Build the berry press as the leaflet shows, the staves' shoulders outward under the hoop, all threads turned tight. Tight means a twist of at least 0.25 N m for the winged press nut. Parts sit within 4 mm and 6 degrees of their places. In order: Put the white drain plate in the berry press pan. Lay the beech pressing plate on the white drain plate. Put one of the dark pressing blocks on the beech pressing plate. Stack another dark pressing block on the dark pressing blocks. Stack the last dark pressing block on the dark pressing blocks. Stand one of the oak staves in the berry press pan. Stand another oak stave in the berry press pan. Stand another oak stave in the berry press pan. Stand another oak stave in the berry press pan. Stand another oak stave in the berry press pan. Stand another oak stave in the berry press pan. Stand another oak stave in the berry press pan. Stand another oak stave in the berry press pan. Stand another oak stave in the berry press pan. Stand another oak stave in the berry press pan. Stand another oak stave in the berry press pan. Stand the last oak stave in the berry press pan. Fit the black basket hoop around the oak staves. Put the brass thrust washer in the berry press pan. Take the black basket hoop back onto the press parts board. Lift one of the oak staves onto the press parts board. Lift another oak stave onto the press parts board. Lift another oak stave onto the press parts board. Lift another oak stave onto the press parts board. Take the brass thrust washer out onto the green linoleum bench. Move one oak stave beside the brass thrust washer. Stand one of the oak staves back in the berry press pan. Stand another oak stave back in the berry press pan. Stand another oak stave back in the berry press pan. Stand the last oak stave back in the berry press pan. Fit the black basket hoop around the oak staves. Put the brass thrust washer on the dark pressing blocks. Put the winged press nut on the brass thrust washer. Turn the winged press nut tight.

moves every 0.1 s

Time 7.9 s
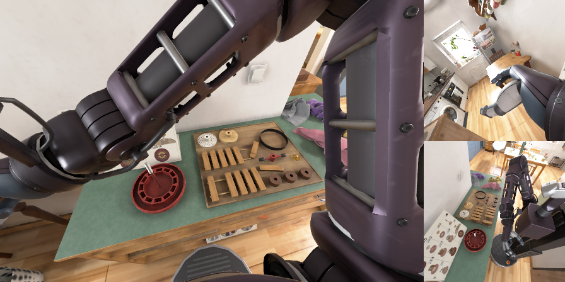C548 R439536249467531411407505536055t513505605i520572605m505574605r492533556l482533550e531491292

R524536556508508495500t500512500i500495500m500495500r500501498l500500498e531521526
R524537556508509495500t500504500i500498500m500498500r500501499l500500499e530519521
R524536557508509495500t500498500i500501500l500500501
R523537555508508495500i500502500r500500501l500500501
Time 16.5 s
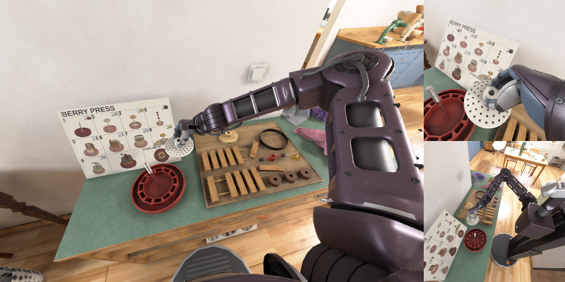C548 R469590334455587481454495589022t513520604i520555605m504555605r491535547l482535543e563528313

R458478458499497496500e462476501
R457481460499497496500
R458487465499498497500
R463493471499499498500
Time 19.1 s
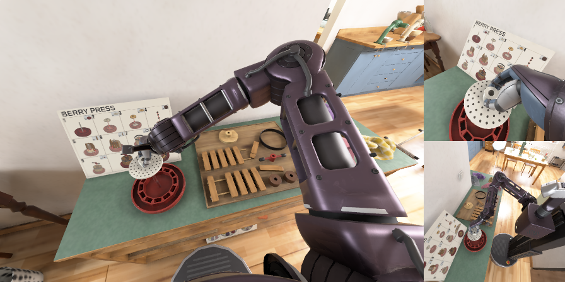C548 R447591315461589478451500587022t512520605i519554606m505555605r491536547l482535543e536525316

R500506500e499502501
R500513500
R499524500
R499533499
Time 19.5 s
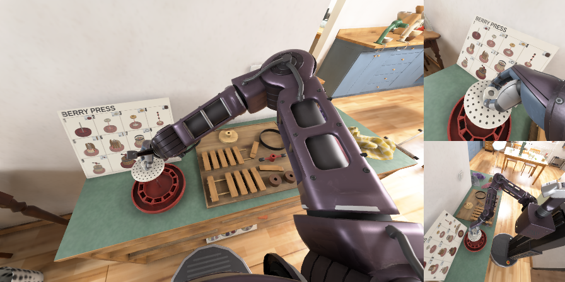C548 R447597315461589478451500587022t512519605i519554606m505555605r491536547l482535543e536529317

R499540499e501543510
R500542500e501548508
R500542500
R500542500
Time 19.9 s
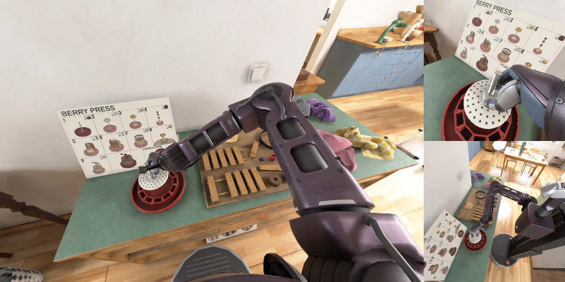C548 R447613315461589478451500587022t512519605i519554606m505555605r491536547l482535543e536545320

R499542499
R499540500e502545498
R500534500500499501500
R500527500
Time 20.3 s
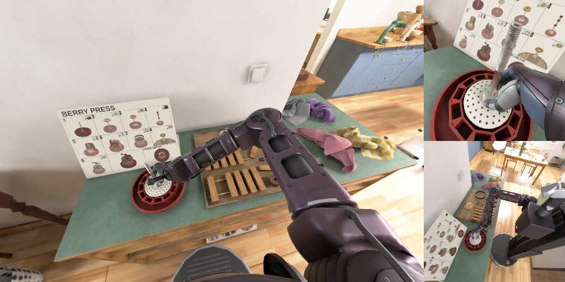C548 R447628315460589478451500587022t512519605i519554606m505555605r491536547l482535543e536561320

R500517499
R499510499
hold
Rt502515496i499493498m500494498
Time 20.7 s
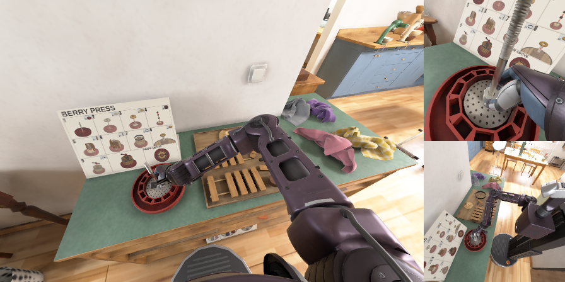C548 R447631315460589478451500587024t512518605i520555606m506555606r491536547l482535543e536565319

Rt500505499i500498499m500498499
Rt500499500i500501500m500501500
Rt500497500i500503500m500503500
Rt500495500i499505500m500505500
Rt500491500i500512500m500511500r500498502l500500502
Rt500495500i500509500m500509500r500499502l500499503
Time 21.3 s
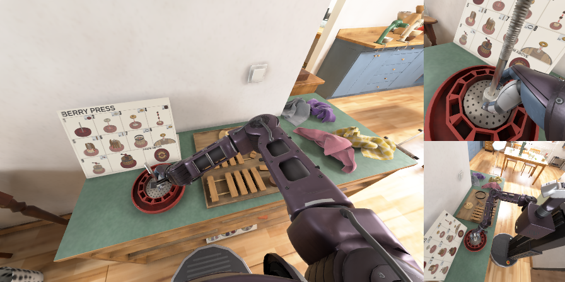C548 R447631315460589478451500587039t512512605i519563606m506564606r491535548l482535544e536565319

Rt500499500m500505500r500498505l501498505
Rr500500504l500499503
Ri501500500r500500502l500500503
Rr500500502l500500501
Rl500500501
Rr500500502l500500501
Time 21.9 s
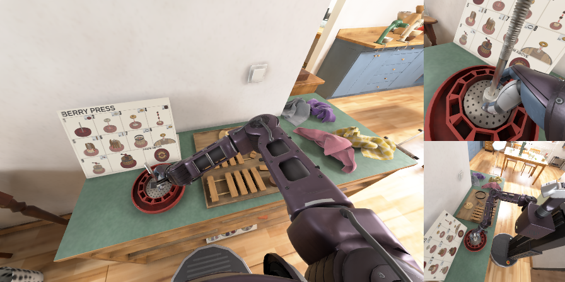C548 R447631315460589478451500587041t512512605i520566606m506566606r491534554l482533549e536565319

Rr500500502
Rl501500501
hold
R501498500
R502494501
R506487503
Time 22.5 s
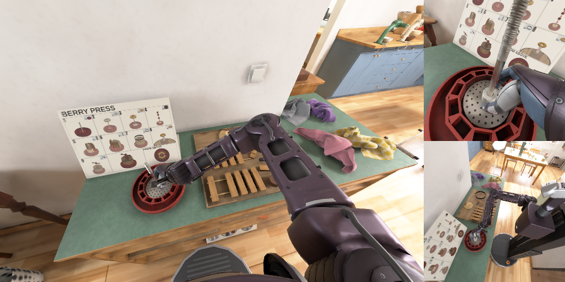C548 R447630316460589478451500587041t512512605i520566606m506566606r491534555l482533550e537565319

R510480505
R517472509
R524464513
R532459517500500499500t500493500i500508500m500507500
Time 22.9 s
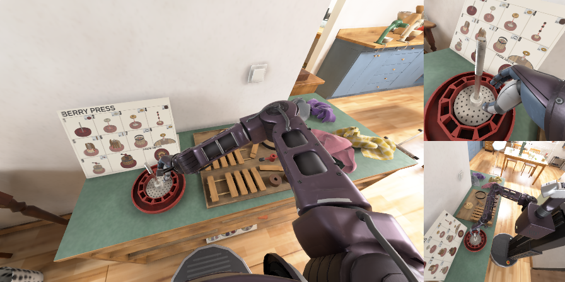C548 R455619320460589478451499587042t512512605i520566606m506566606r491534555l482533550e544556320

R537456519e539452495
R538458520e538453491
R535461519e535457487
R528469515e527466487
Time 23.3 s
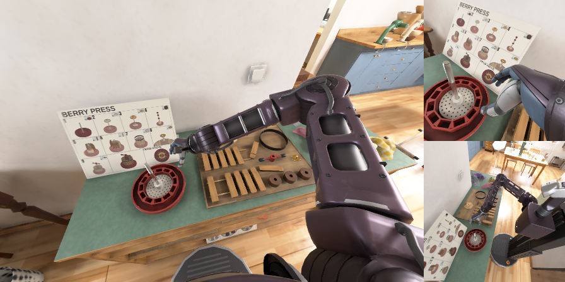C548 R469603328461589478451500587055t512505605i520574606m506573606r491534555l482533550e558539317

R520478510e519475489
R511486506500500500500e510484493
hold
hold
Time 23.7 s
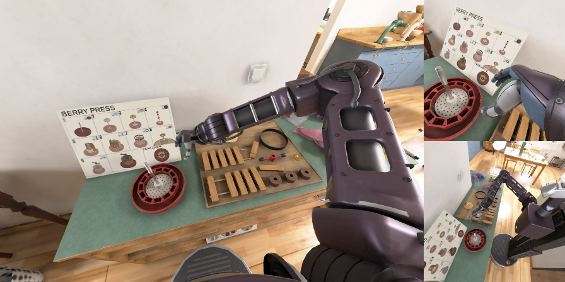C548 R473598330460589478451500587056t512505605i520574606m506573606r491534555l482533550e563532314

hold
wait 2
R499500499499500500500
R499499498497502501500
R497499496491506504500
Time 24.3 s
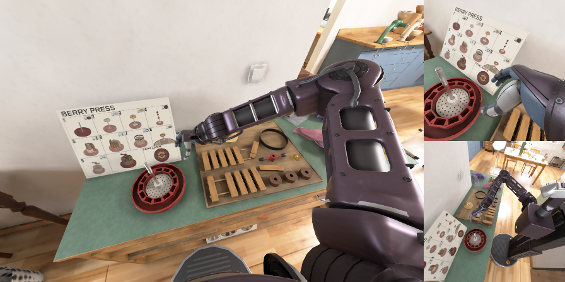C548 R473598330459588476452502588056t512505605i520574606m506573606r491534555l482533550e563532314

R495498494484511508500e504503500
R493496494477516511500e503504500
R491493494470520514500e504505500
R489490495463525518500e505508500
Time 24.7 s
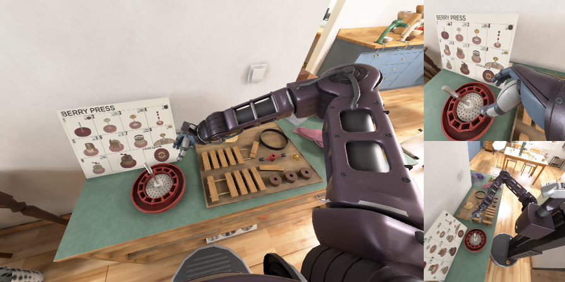C548 R470596328440569461471526592056t512505605i520574606m506573606r491534555l482533550e564533314

R487486498456530521500e506509500
R487482503450534523500e506511500
R488478510444538525500e509510499
R490475518439541528500e508512499
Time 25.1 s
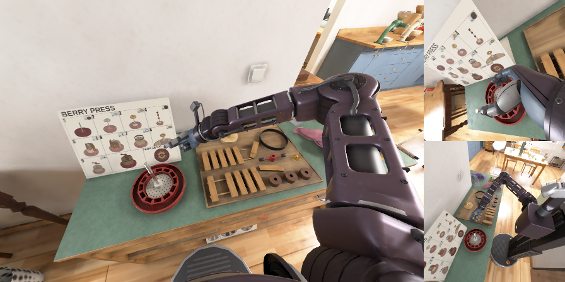C548 R464587330407517467492578562056t512505605i520574606m506573606r491534555l482533550e567537314

R494474527433544530500e508514499
R500475536429545533500e510514498
R508478545425547536500
R516483551423547538500
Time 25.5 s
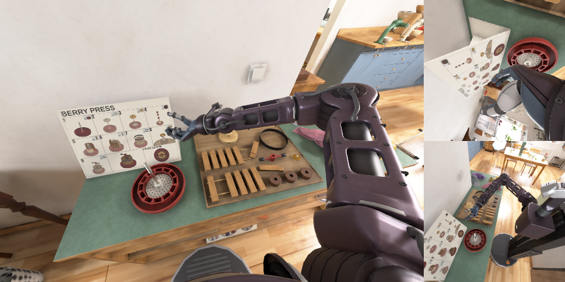C548 R465576347410473536466592483056t512505605i520574606m506573606r491534555l482533550e570542314

R525490555421547542500e510514497
R534499555421547546500
R541507553423547549500
R546516549426547551500
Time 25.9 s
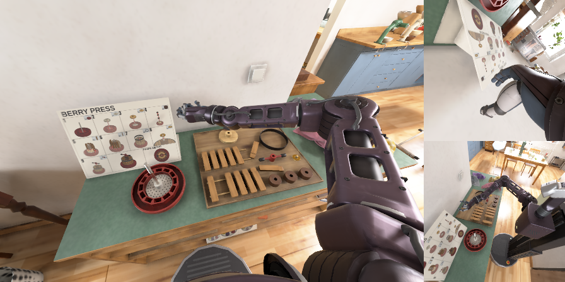C548 R480578371464509593408512463056t512505605i520574606m506573606r491534555l482533550e574548312

R549522543431547553500e511513495
R550527535437547554500e508508496
R551530528442548554500e509507495
R550532520448548552500e510510494
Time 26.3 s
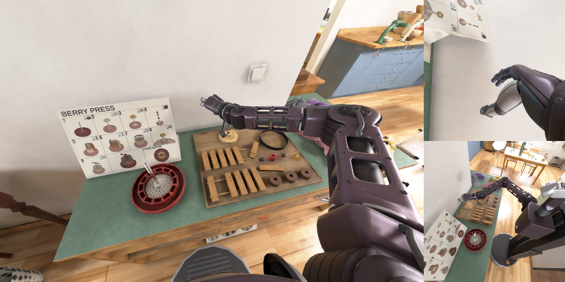C548 R501590384490570571427446542056t512505605i520574606m506573606r491534555l482533550e578552311

R547533513454547549500e508510495
R544532507460545544500e509509494
R539530502465544540500e507508495
R534527497470540534500e507507495
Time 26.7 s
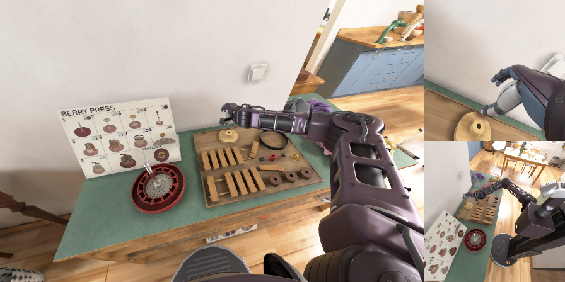C548 R517603386474589537500462592056t512505605i520574606m506573606r491534555l482533550e581556309

R529524495475536529500e504505497
R524521494480531523500e504504497
R519516494485526518500e503502498
R514512494489519513500
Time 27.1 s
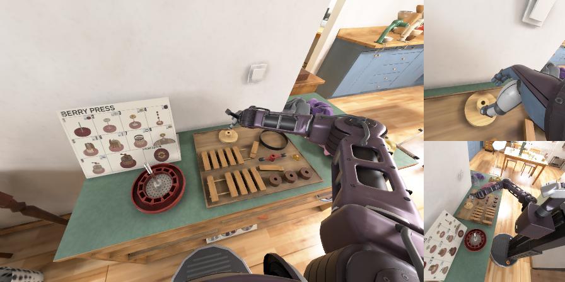C548 R525611384460588527541491591056t512505605i520574606m506573606r491534555l482533550e582558307

R508506496493512508500
R503503497496506503500
hold
hold
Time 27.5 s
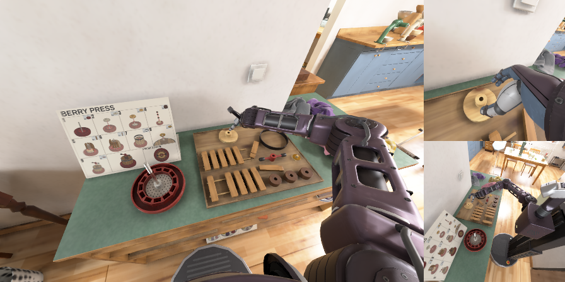C548 R527613383457587526552500586056t512505605i520574606m506573606r491534555l482533550e583558307

hold
hold
R498504501
R497510504
R495519508
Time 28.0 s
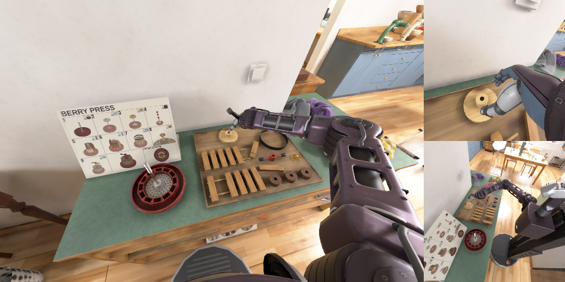C548 R527615384457587526552500586056t512505605i520574606m506573606r491534555l482533550e582559308

R494526512
R492532513
R493533512
R494528508501500500500
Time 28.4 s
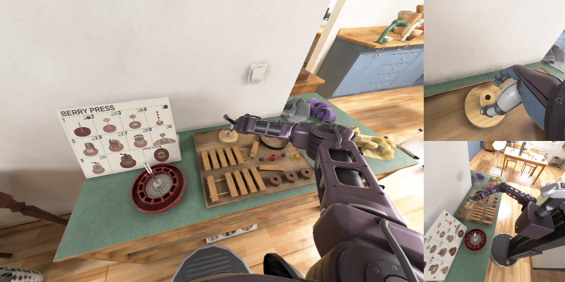C548 R524627389457587525551500586056t512505605i520574606m506573606r491534555l482533550e575566310

R497523504e488511503
R498515501
R499509500
R499504499
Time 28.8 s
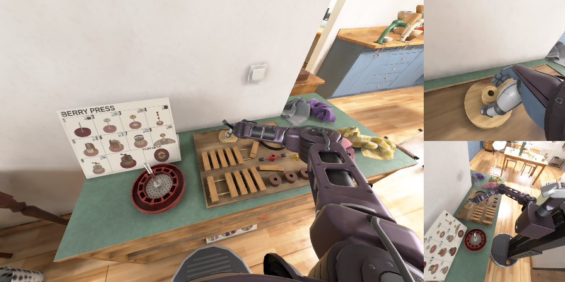C548 R524634390457587526551500586056t512505605i520574606m506573606r491534555l482533550e571569311

hold
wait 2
Rt500504500i500496500m500495500
hold
Rm500495500
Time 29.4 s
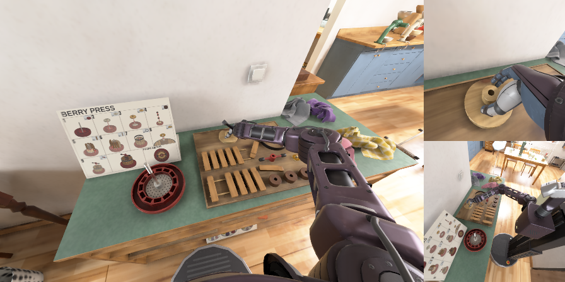C548 R524634390457587526551500586050t512508605i520571606m506570606r491534555l482533550e571570311

Rt500503500i500496500m500494500
Rt500503500i500496500m500495500
Rt500504500i500496500m500494500
Rt500504500i500494500m500494500
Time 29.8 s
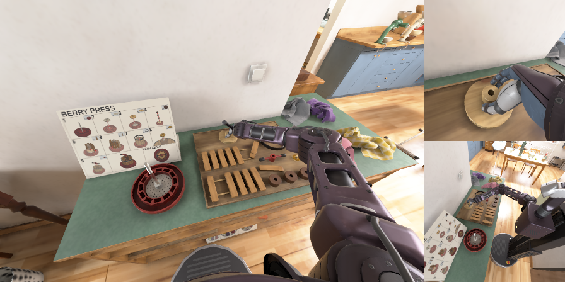C548 R524634390457587526551500586041t512511605i520567606m506563606r491534555l482533550e571570311

Rt500504500m500494500
Rt500504500i500494500m500494500
Rt500505500i500493500m500496500
Rt500500499i500494499m500499499
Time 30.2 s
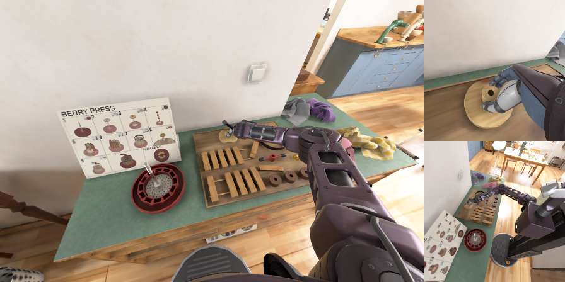C548 R524634390457587526551500586032t512514605i520559606m506558606r491534555l482533550e571570311

Ri500493500
Rt500507499i499497499m500496498
Rt501515498i499496499m499493498r500500498l500500499
Rt502518497i499495498m499493498l500500498
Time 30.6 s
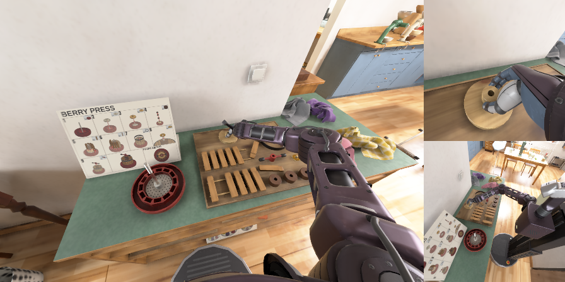C548 R524634390457587526551500586030t512515604i520557606m505557605r491534555l482533550e571570311

Rt502516497r500500498
R500496499i499493498m500492498r500500498l501500498
R500491499r500500498l501500498
R500481499r500500498
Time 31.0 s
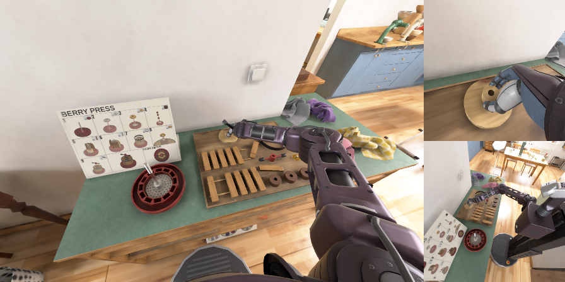C548 R524633390457587526551500586029t513516604i520557605m505557606r492534552l483533547e572569311

R499471499t501516497m500492497r500500498l500500498
R499467499r500500498
R499472499t501518496i499492498m500491496r500500498l500500498
R499481499t501520495i499491497m500490496r500500498
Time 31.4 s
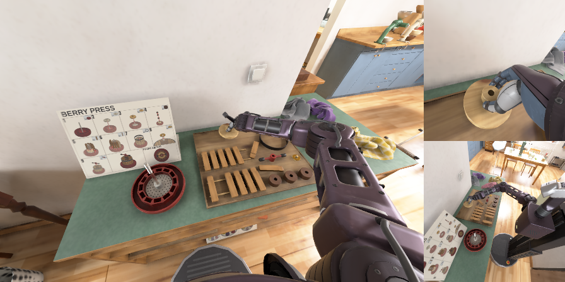C548 R524622390457587526551500586029t513516604i520557605m505557605r492534550l482533545e574564311

Rr500501498l500501498
R499497499i499491498
Rr500501499
hold
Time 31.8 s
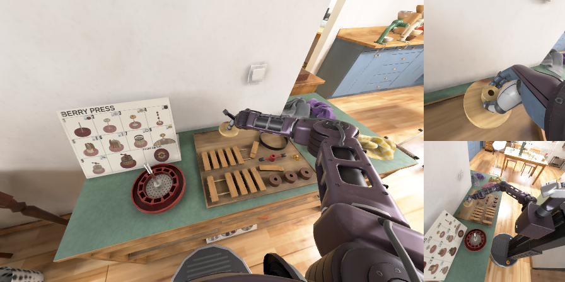C548 R524620390457587526551500586028t512516604i521557605m505557605r492535548l482534543e575563311

R499498498500499500500
R495493495500498500500
R489487490500496500500t502519496r500501499l500501500
R480477481500493500500e506486499
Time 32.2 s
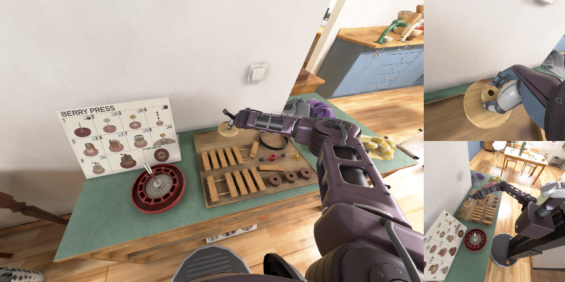C548 R522618389456587525549500587028t512516604i521556606m505557605r492535548l482535543e576562311

R472469473500490499500e508480498
R465461465500486499500
R459456461499484499500
R457452459499483499500
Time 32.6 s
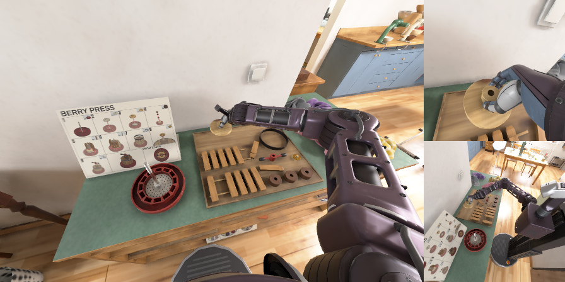C548 R510604377454587518534499594028t512516604i521556605m505557605r492536547l482535543e578554310

R456453459499484499500
R455455457499483499500e491473504
R454459456499482499500
R452467454499481499500
